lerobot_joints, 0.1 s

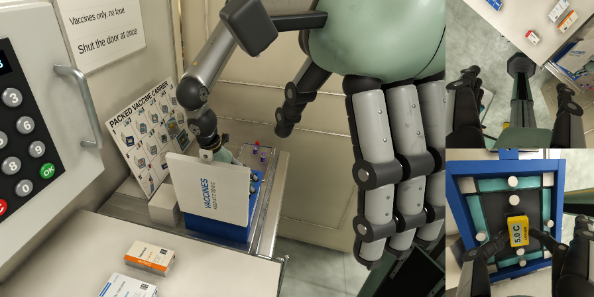R joints 83 63 -117 107 -70 -1 -11, 351 -369 118, -26 2 -96, -78 59 23, 32, tips 0 -27 145, 23 93 137, 0 23 147, -23 93 136. L joints 133 23 -96 115 -83 40 -88, 407 61 526, 0 0 -100, 0 -100 0, 126, tips 0 76 145, 23 -74 147, 0 -74 147, -23 -74 147. Torso joints 937. Base. Camera 547 202 665, -26 -78 -57, -95 31 1
{"right_j1.pos": 83.2, "right_j2.pos": 63.0, "right_j3.pos": -116.8, "right_j4.pos": 106.8, "right_j5.pos": -69.7, "right_j6.pos": -1.0, "right_j7.pos": -11.5, "right_grip.pos": 25, "right_thumb_x.pos": 0.0, "right_thumb_y.pos": -26.8, "right_thumb_z.pos": 144.6, "right_index_x.pos": 23.0, "right_index_y.pos": 93.3, "right_index_z.pos": 136.7, "right_middle_x.pos": 0.0, "right_middle_y.pos": 22.8, "right_middle_z.pos": 146.6, "right_ring_x.pos": -23.0, "right_ring_y.pos": 92.9, "right_ring_z.pos": 136.5, "left_j1.pos": 132.7, "left_j2.pos": 23.2, "left_j3.pos": -95.9, "left_j4.pos": 114.8, "left_j5.pos": -83.4, "left_j6.pos": 40.1, "left_j7.pos": -88.2, "left_grip.pos": 100, "left_thumb_x.pos": 0.0, "left_thumb_y.pos": 75.7, "left_thumb_z.pos": 144.9, "left_index_x.pos": 23.0, "left_index_y.pos": -74.1, "left_index_z.pos": 146.5, "left_middle_x.pos": 0.0, "left_middle_y.pos": -74.1, "left_middle_z.pos": 146.5, "left_ring_x.pos": -23.0, "left_ring_y.pos": -74.1, "left_ring_z.pos": 146.5, "t1.pos": 937.2, "forward.pos": 0.0, "left.pos": 0.0, "turn_left.pos": 0.0}

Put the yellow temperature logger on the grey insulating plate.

{"right_j1.pos": 83.3, "right_j2.pos": 63.1, "right_j3.pos": -116.9, "right_j4.pos": 107.6, "right_j5.pos": -70.0, "right_j6.pos": -1.9, "right_j7.pos": -11.1, "right_grip.pos": 14, "right_thumb_x.pos": 0.0, "right_thumb_y.pos": -24.0, "right_thumb_z.pos": 143.9, "right_index_x.pos": 23.0, "right_index_y.pos": 93.9, "right_index_z.pos": 136.1, "right_middle_x.pos": 0.0, "right_middle_y.pos": 18.4, "right_middle_z.pos": 144.9, "right_ring_x.pos": -23.0, "right_ring_y.pos": 92.8, "right_ring_z.pos": 136.3, "left_j1.pos": 132.7, "left_j2.pos": 23.3, "left_j3.pos": -95.9, "left_j4.pos": 114.8, "left_j5.pos": -83.4, "left_j6.pos": 40.1, "left_j7.pos": -88.2, "left_grip.pos": 100, "left_thumb_x.pos": 0.0, "left_thumb_y.pos": 75.7, "left_thumb_z.pos": 144.9, "left_index_x.pos": 23.0, "left_index_y.pos": -74.1, "left_index_z.pos": 146.5, "left_middle_x.pos": 0.0, "left_middle_y.pos": -74.1, "left_middle_z.pos": 146.5, "left_ring_x.pos": -23.0, "left_ring_y.pos": -74.1, "left_ring_z.pos": 146.5, "t1.pos": 937.2, "forward.pos": -0.2, "left.pos": -0.1, "turn_left.pos": 0.0}
